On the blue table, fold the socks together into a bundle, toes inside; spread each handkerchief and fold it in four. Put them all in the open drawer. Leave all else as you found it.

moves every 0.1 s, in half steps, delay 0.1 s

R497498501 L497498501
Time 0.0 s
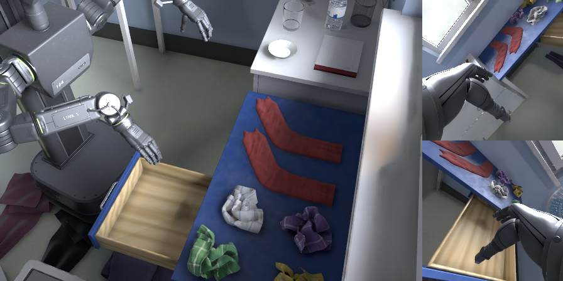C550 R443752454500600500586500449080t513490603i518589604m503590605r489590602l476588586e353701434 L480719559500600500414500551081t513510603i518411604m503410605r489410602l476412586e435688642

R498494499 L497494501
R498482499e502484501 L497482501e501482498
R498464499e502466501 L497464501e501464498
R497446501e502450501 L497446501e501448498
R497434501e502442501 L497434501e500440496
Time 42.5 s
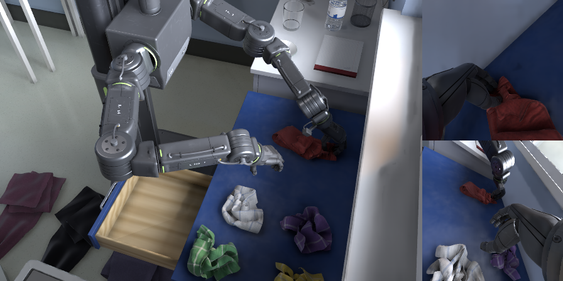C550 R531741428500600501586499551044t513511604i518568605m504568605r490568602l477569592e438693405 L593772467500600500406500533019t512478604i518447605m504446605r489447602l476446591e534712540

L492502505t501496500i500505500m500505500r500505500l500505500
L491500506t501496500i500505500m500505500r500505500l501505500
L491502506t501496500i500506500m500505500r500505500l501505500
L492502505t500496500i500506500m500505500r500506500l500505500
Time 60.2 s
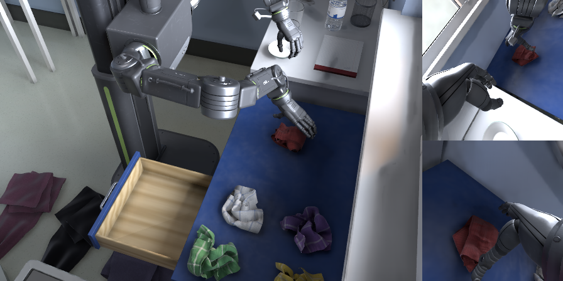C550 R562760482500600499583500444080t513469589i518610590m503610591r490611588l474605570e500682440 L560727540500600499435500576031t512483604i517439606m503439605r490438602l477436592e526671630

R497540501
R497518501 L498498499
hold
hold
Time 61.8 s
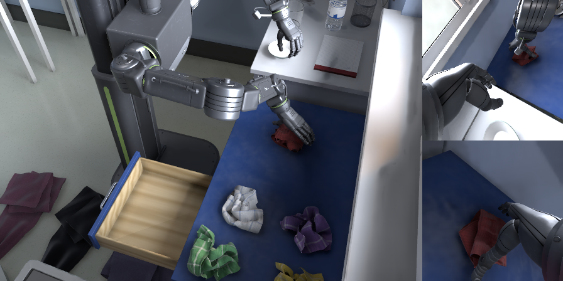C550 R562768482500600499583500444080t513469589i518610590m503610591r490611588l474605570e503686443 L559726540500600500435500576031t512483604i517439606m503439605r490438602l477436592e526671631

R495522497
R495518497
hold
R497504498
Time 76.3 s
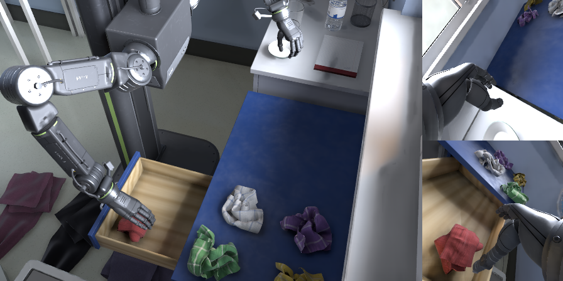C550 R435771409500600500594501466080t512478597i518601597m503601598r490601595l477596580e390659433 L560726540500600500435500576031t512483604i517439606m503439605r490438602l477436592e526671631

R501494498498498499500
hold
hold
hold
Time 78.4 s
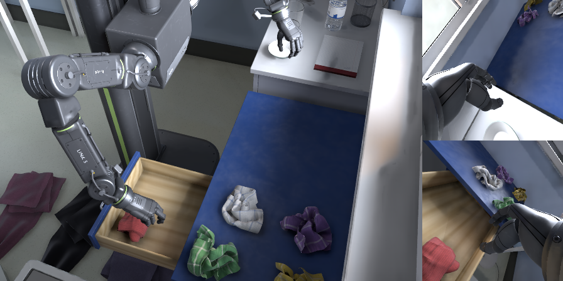C550 R450760401499600500599501485043t513511604i519566606m506568605r491534556l482532550e408650427 L559726540500600500435500576031t512483604i517439606m503439605r490438602l477436592e526671631

R586474464501464498500t500502500i500498500m500497500r501500500l500501500
R586482464501464498500t501512498i500491499m500491499r500500499l500500499
R586490464499466497500t499493501i500502500m500501501r500500501l500500501
R586492464499466497500
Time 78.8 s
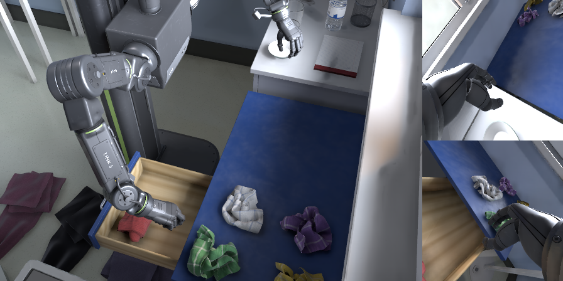C550 R465756394499600501600501506027t513521604i520560605m506561605r492534555l482533549e423648423 L559726540500600500435500576031t512483604i517439606m503439605r490438602l477436592e526671631

R583494464498466499500
R583494464498466499500
R580498465498466499500
R580502465499466497500e569542476
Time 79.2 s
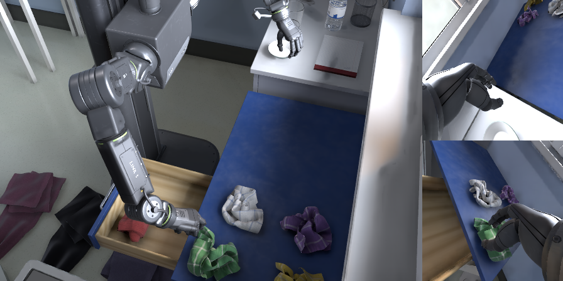C550 R479755388499600500597501526036t512515604i520564605m506564605r492534555l482533550e434652419 L559726540500600500435500576031t512483604i517439606m503439605r490438602l477436592e526671631

R568510469499470497500
R551522478501476498500
R532524487498484499500
R515518495
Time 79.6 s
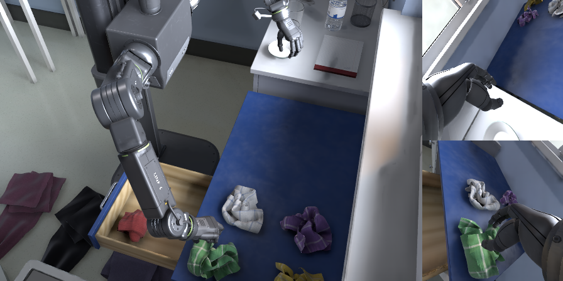C550 R490757383500600501591500541036t512515604i520564605m506564605r492534555l482533550e444659415 L559726540500600500435500576031t512483604i517439606m503439605r490438602l477436592e526671631

hold
hold
hold
hold
hold
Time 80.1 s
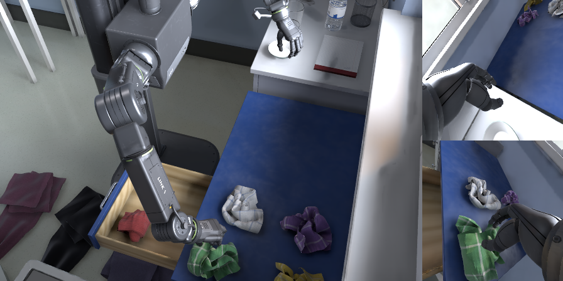C550 R491759383500600500590500543036t512515604i520564605m506564605r492534555l482533550e446662414 L559726540500600500435500576031t512483604i517439606m503439605r490438602l477436592e526671631

R499504502
R499510502
R499520502
R497526501
R497530501
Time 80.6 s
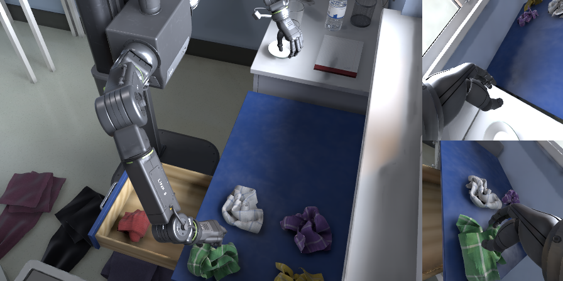C550 R491761383500600500590500543036t512515604i520564605m506564605r492534555l482533550e446663413 L559726540500600500435500576031t512483604i517439606m503439605r490438602l477436592e526671631

R497530501
R499526502
R499520502
hold
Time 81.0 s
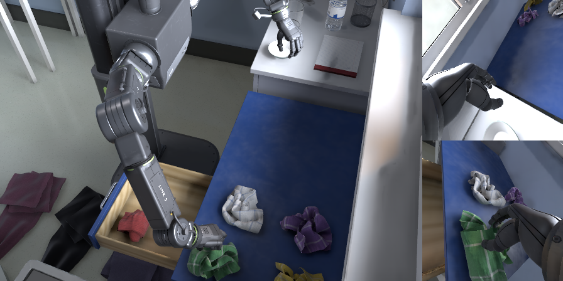C550 R491766382500600500590500543036t512515604i520564605m506564605r492534555l482533550e446667412 L559726540500600500435500576031t512483604i517439606m503439605r490438602l477436592e526671631

hold
hold
hold
R501500503499500506500
R501500503495500511500
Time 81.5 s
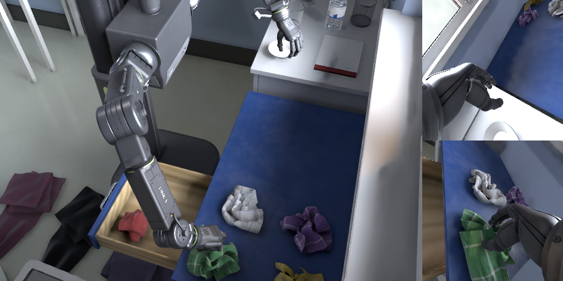C550 R491767383500600500590500543036t512515604i520564605m506564605r492534555l482533550e446668411 L559726540500600500435500576031t512483604i517439606m503439605r490438602l477436592e526671631

R503500502490500520500
R502502504487500525500
R502502504487500525500
R502502504490500520500
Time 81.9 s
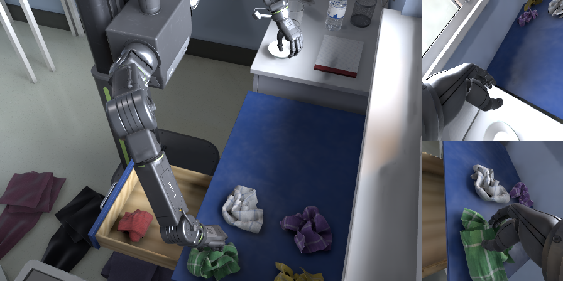C550 R491768382489599495589512543036t512515604i520564605m506564605r492534555l482533550e451666413 L559726540500600500435500576031t512483604i517439606m503439605r490438602l477436592e526671631

R501500503494500513500
R499498502
hold
hold
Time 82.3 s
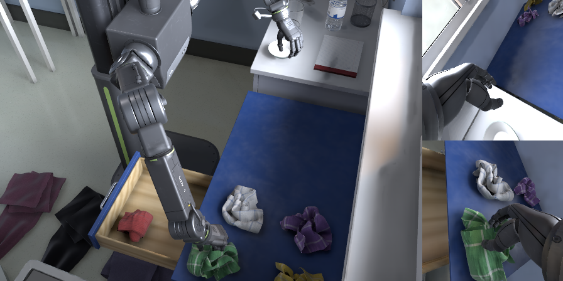C550 R491768383481598492588520542036t512515604i520564605m506564605r492534555l482533550e457664415 L559726540500600500435500576031t512483604i517439606m503439605r490438602l477436592e526671631

R496498500497500501500t500504500i500498500m500497500
R494500499t500506500i500496500m500495500
Ri500496500m500495500
Rt500505500i500496500m500495500
Rt500504500i500496500m500495500
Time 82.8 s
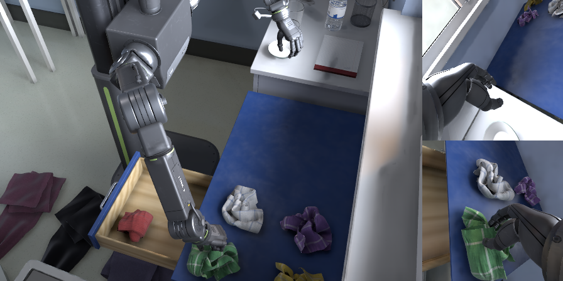C550 R490768382481598491588521542028t512520604i520561605m506560605r492534555l482533550e457663415 L559726540500600500435500576031t512483604i517439606m503439605r490438602l477436592e526671631

Rt500504500i500496500m500495500
Rt500504500i500496500m500495500
Rt500504500i500496500m500494500
Rt500504500i500496500m500494500
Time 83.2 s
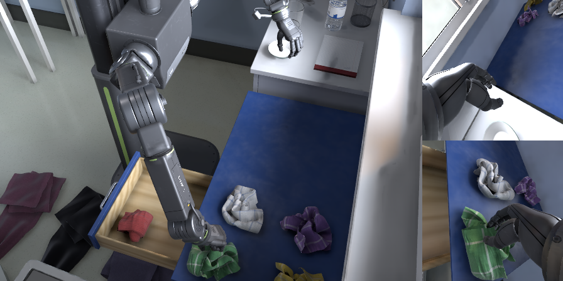C550 R490768382481598491588521542018t512524605i520556605m506554605r492534555l482533550e457664415 L559726540500600500435500576031t512483604i517439606m503439605r490438602l477436592e526671631

Rt500504500i500496500m500494500
Rt500505500i500495500m500494500
Rt500505500i500495500m500494500
Rt500505500i500495500m500494500
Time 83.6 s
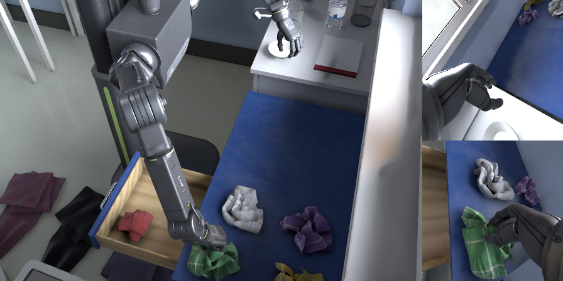C550 R490768382481598491588521542007t513529605i520551605m506547606r492534555l482533550e457664415 L559726540500600500435500576031t512483604i517439606m503439605r490438602l477436592e526671631

Rt500505500i500495500m500494500
Rt500505500i500495500m500494499
Rt500506500i500495500
Rt500509499i500494499
